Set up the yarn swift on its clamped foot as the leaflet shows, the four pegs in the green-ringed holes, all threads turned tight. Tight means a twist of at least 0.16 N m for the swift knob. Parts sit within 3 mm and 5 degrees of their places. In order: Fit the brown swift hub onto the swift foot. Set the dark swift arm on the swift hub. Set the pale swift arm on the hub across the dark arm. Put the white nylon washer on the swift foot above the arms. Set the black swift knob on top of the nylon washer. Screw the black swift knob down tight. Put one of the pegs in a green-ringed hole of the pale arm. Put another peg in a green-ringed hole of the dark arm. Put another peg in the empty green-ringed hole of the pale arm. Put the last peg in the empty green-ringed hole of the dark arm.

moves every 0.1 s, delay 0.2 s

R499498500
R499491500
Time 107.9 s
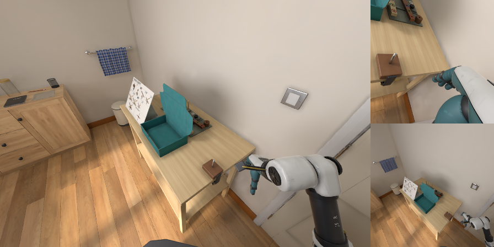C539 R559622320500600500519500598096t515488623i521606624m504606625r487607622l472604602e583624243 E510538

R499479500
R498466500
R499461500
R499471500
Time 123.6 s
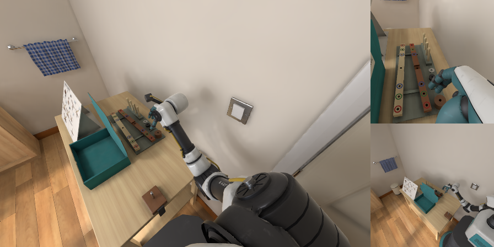C543 R456614377449585488478501598066t515506624i524587625m506587625r490541566l479539559e520623305 E460542

R504539525501507497500
R505543529501508497500
R505546531501509496500
R505548532501509496500r500499500
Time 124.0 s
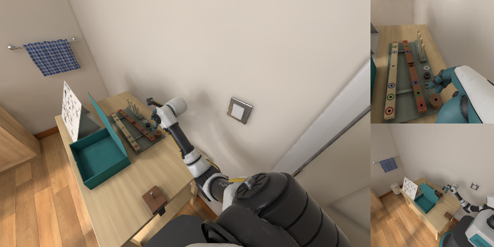C543 R457625385451587492485501599066t515506624i524587625m506587625r490541566l479539559e520624304 E460542

R505547532501509496500
R505546531501509497500
R504540527501508497500
R503533522501507497500
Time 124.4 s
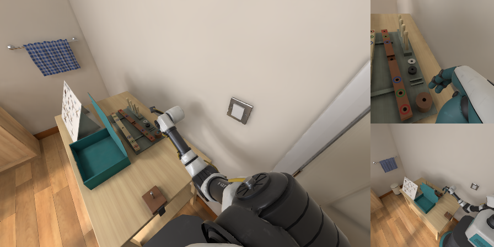C543 R460645398455589497497501600066t515506624i524587625m506587625r490540566l479539559e517623305 E460542

R502519513
hold
R500498499501501500500
hold
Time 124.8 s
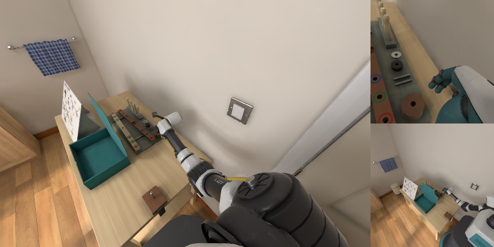C543 R461658406458591501504501600066t515506624i524587625m506587625r490540566l479539559e514621307 E460542

R500498499
R496502500
R488508500
R483514500
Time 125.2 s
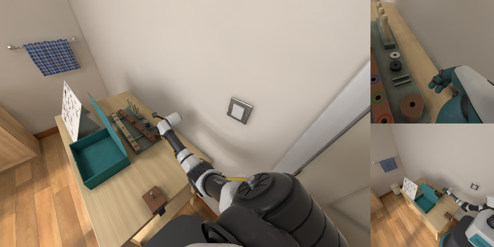C543 R461657406458591502505501600066t515506624i524587625m506587625r490540566l479539559e513621307 E460542

R483519500
R488519500501501499500
R492514499
R497508499
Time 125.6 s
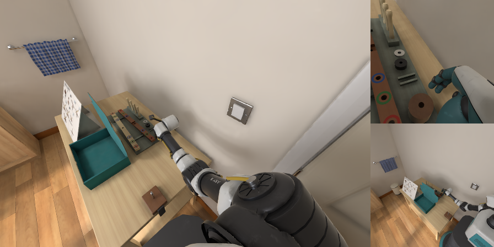C543 R456663407458591501505501600066t515506624i524587625m506587625r490540566l479539559e508619307 E460542

hold
hold
hold
Rt500512500i500488500m500488500
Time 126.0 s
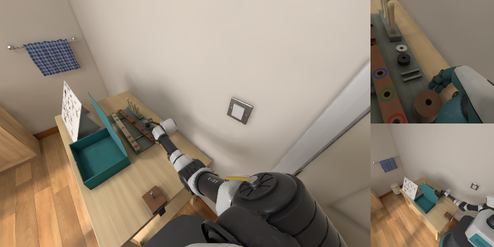C543 R454668407458591502506500600066t515506624i524587625m506587625r490540566l479539559e506619307 E460542

hold
Rt500511500i500488500m500488500
Rt500510500i500488500m500488500
Rt500497500i499500500m500495500
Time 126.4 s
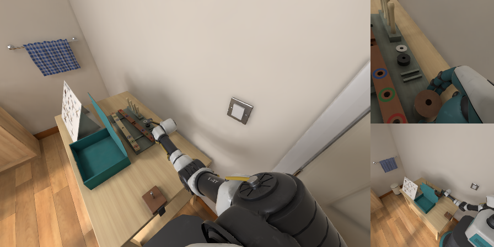C543 R454668407458591502506500600044t515517625i524576626m506575625r490540566l479539559e506619307 E460542

Rt501506499i499496499m500497499
Rt502524494i499490497m500492496r500501498l500500498
Rt503538488i498482495m499485494r500500497
Rt504540486i498480494m499482493r500500497l501500497
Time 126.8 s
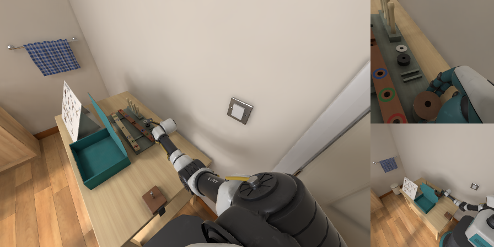C543 R454668407458591502506500600040t515517624i524573625m507572625r490540566l479539559e506619307 E460542

Rt504541486i498477494m499479492r500500497
Rt504540486r500500497l501501498
Rr500500497l500500498
Rt505541485m499480492r500500497l500500498
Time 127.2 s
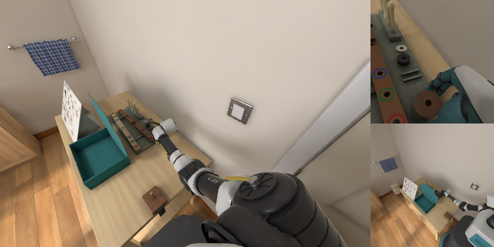C543 R454668407458591502506500600038t514518624i524572625m507571625r490540562l479540556e506619307 E460542

R500497498
R500491499r500501497l500501498
R500484498500499500500
R501475496500498500500
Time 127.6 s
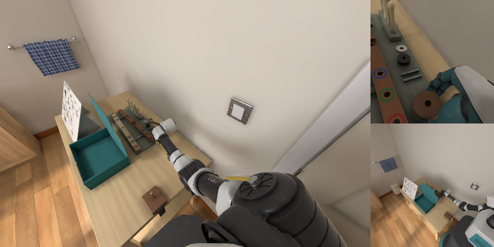C543 R454667407458591502506500600038t514519624i525572625m507571625r491540559l479540553e506619307 E460542

R504470490500496500500r499501499l500501499
R508469479500490500500
R513471469500485499500
R515472463500482499500t506541485r500501499l500501499
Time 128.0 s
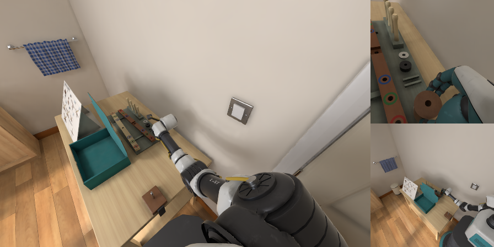C543 R456657403458591500499500600038t514519624i525572625m507571625r490541557l478541552e510621305 E460542

R515472462500482500500
R515473462499482500500
R515473462499481500500
R515472462500481499500
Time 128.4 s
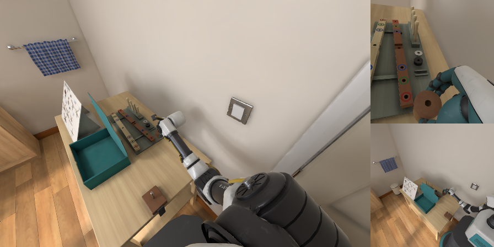C543 R461646388460591490475499597038t515519624i525572626m507571625r490542556l478542551e524626302 E460542

R514473463500482499500
R512476467499484500500
R510480473499487500500
R506488484499492500500
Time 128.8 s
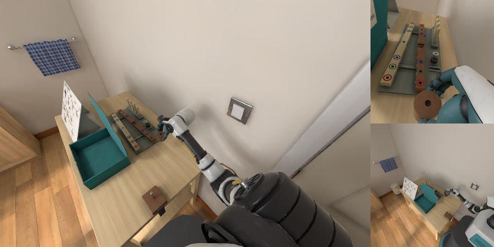C543 R467636374465592482453499588038t515519624i525572626m507571625r490542556l478542551e539625301 E460542

hold
hold
hold
hold
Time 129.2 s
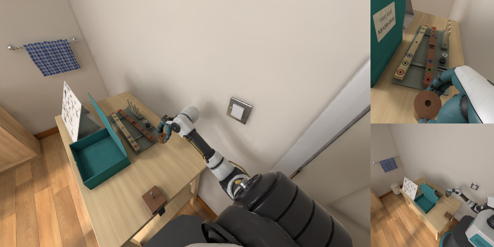C543 R469634370466592479447500585038t515519624i525572626m507571625r490542556l478542551e544624302 E460542

R500498499
B499500501
B491502507
B478506518
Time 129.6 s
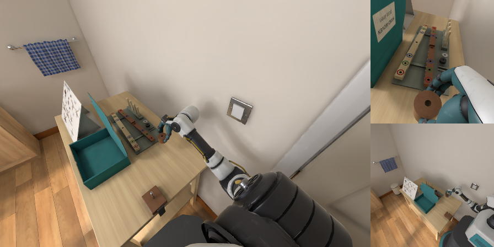C543 R469634370466592478447500585038t515519624i525572626m507571625r490542556l478542551e544624302 E460542

B463510530
B452512539
B448513543
B448512543
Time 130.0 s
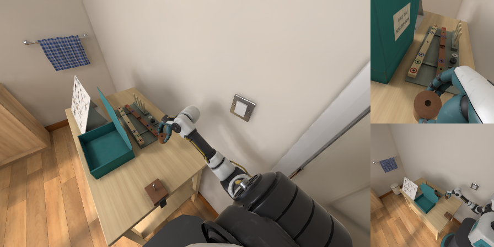C543 R469633368466592478447500585038t515519624i525572626m507571625r490542556l478542551e546624300 E460542

B455511537
B468508527
B484504514
hold
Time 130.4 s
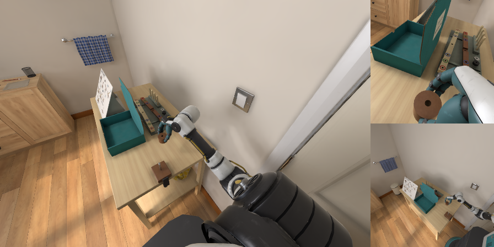C543 R469633371466592479447500585038t515519624i525572626m507571625r490542556l478542551e543624305 E460542

hold
hold
hold
hold
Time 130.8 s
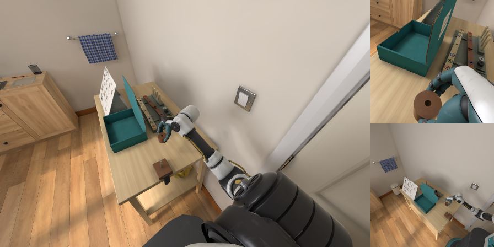C543 R469634370466591478447501585038t515519624i525572626m507571625r490542556l478542551e544624302 E460542

Rt507541485r500501500
hold
hold
R502504492500496500500
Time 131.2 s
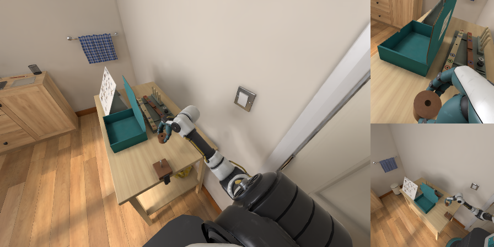C543 R469633370466592479447500585038t517518624i525573626m507571625r490543556l478542551e544624303 E460542

R506508482499492501500
R509513473499489502500
R511514470499487502500t503541485m499482493
R510514471499488501500
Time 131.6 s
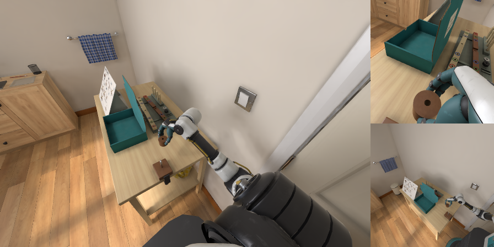C543 R471637364467591475439500580038t518518624i525573626m507570625r490543556l478542551e551623300 E460542

R507511477499490501500
R503506487499494501500
R501502495
hold
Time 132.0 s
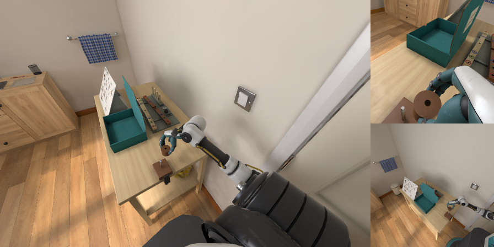C543 R474642355470590469429500570038t516518624i525572626m507571625r490543556l478542551e561620298 E460542

hold
hold
R494498493
R488499486
R482500481
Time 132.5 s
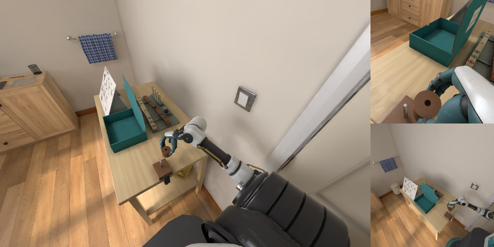C543 R474642355470590469429500570038t516518624i525572626m507571625r490543556l478542551e561621297 E460542

R482502481
R487505486
R493510492
R498516497
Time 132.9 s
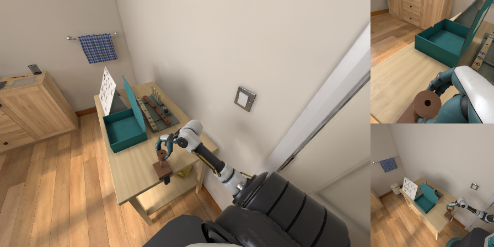C543 R468643348469590469429500570038t516518624i525572626m507571625r490543556l478542551e551628290 E460542

R500521499
R500523499
R500525499t503540485
R499524499
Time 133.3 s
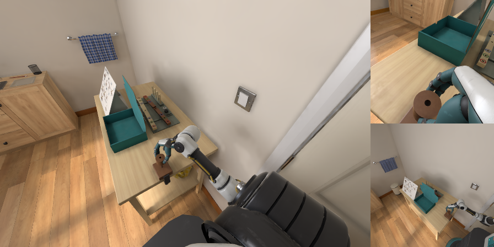C543 R467650347469590469429500570038t516519624i525573626m507571625r490543556l478542551e549630286 E460542

R500523499
R500517499
R500511499
R500505499
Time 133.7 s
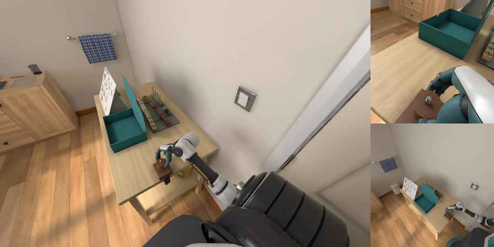C543 R467660347469590469429500570038t516519624i525573626m507571625r490543556l478542551e547632282 E460542

hold
hold
hold
Rt501521495i498488497m499490497
Rt500499500i500499500m500499500
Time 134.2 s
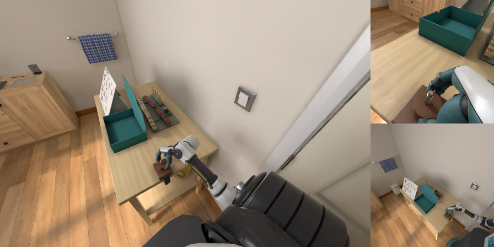C543 R467662347469590469429500570039t516519624i525573626m507571625r490543556l478542551e547632282 E460542

Rt500498500i500502500m500502500
Rt500496500i500504500m500504500
Rt500492500i500509500m500510500r500499502l500499501
Rt499490499i499512499m500513499r500500504l501498505
Rt499494500i499507500m500508500r500499503l500499503
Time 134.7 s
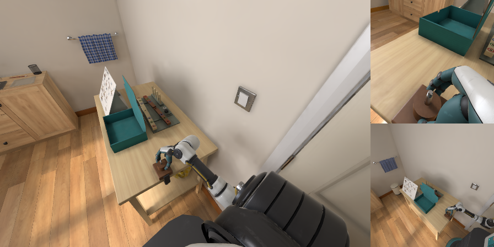C543 R467663347470590469429500570050t516513624i525578626m507577626r490543556l478542551e547632282 E460542

Rt500498500m499503500r500498506l501498505
Rt500501500i500499500r500498505l500500503
Rt500501500r500499505
R500494501r500500502l500500502
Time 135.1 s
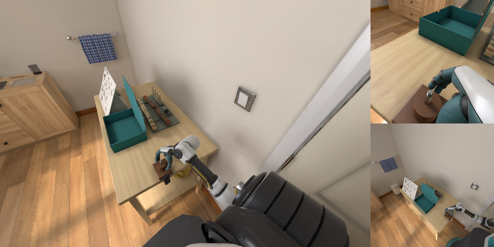C543 R467662347470590469429500570063t515508624i524585626m506585626r490540563l478540557e547632282 E460542

R503486504r500500502
R507476508r500500501
R510469512501499500500
R511466519503496498500t500506500i500495500m500495500l501499501
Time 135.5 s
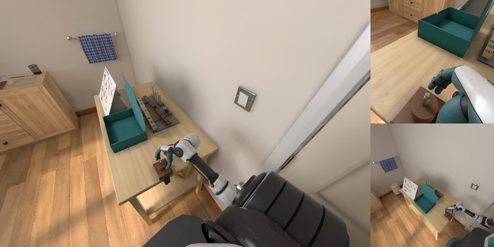C543 R469658349469590469429500570062t515508624i524585625m506585626r490540566l478540559e550630285 E460542

R510467529505493495500
R509468537508490493500t500505500i500495500m500495500
R508470540509488493500t500501500i500499500m500499499
R508471540510487492500t500510500i500495500m500495499r500500499l500500499
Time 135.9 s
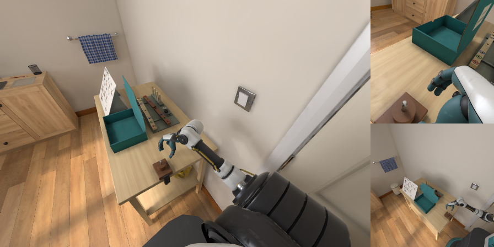C543 R473645360477593473423500564052t515514624i524580625m506580626r490540566l479539560e553623299 E460542

R508471541511487492500t500503500i500498500m500498500r499500500l500501500
R509471541512487493500t500509499i499495499m500495499r500500499l500500499
R509471541512487494500t500497500i500501500m500500501r500500501l500500501
R510471540512487494500i500501500m500501500
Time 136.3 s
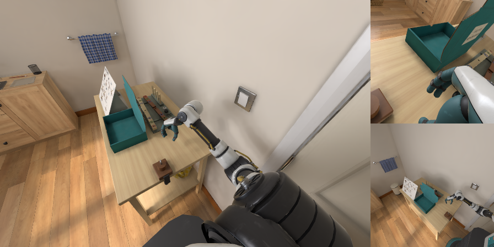C543 R478634377491598484413500549042t515520624i524576625m506577625r490540566l479539559e547615313 E460542

R509472539512487495500
R509472539513488496500
R510471539513488496500r500500499
R510473536513488496500
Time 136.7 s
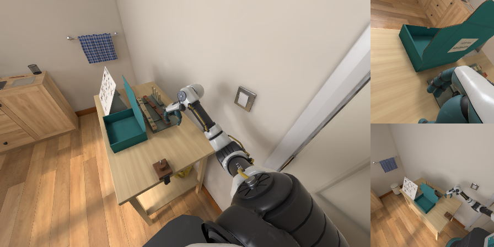C543 R482624394499600500405500532046t515517624i524577625m506578625r490540567l479539560e539607323 E460542

R508477531511489497500
R505484521508493498500
R502490509504497499500
R501496501
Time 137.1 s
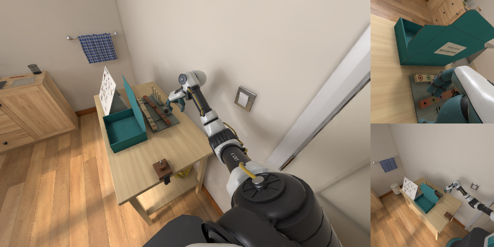C543 R486616407502599513402500519046t515516624i524577625m506578625r490540566l479539560e533600329 E460542

hold
R500498498
hold
hold
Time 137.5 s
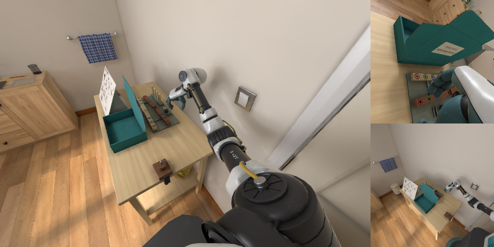C543 R486614408503599515401500517046t515516624i524577625m506578625r490540566l479539560e532598331 E460542

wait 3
B501497503
B505488512
B511476525
R501501503 B516464537
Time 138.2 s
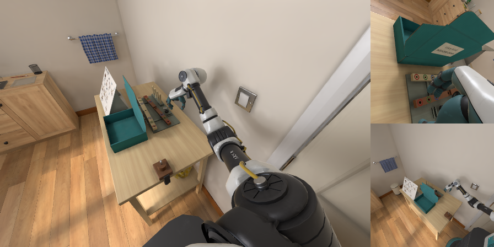C543 R486614409503599516401500517046t515516624i524577625m506578625r490540566l479539560e533598333 E460542

B521454546
B525448553
B527445557
B526446557
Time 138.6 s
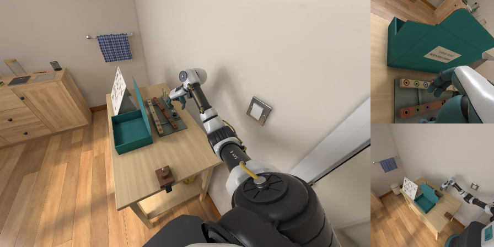C543 R486614409503599515402500517046t515516624i524577625m506578625r490540566l479539560e532598332 E460542

B524450552
B521457545
B516466536
B510478523
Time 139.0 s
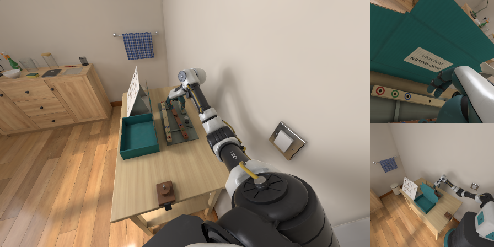C543 R485615408503599515401500517046t515516624i524577625m506578625r490540566l479539560e530598329 E460542

B504490510
hold
hold
hold
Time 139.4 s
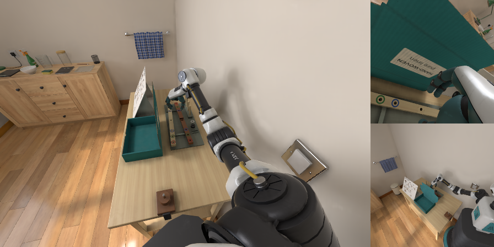C543 R485614407503599515401500517046t515516624i524577625m506578625r490540566l479539560e532598329 E460542

hold
hold
hold
hold
